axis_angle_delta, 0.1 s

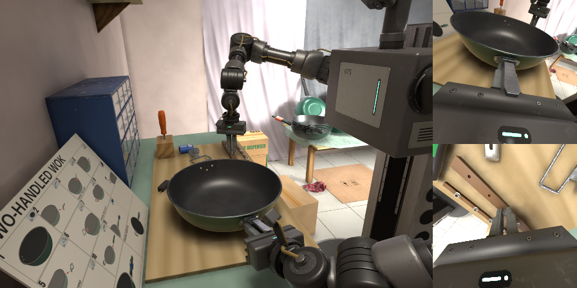R 479 -260 49, 0 0 -100, 87 -49 0, 8. L 547 246 63, 19 -95 -24, -98 -20 0, 7. Base. Camera 695 733 475, -14 -92 -36, -98 17 -5

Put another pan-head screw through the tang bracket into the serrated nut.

right position: 0.2 1.2 3.8; rotation: 0.81 -0.24 0.54 1.9; gripper: 0.0
left position: 0.0 0.0 0.0; gripper: 0.0
base: 0.0 0.0 0.0
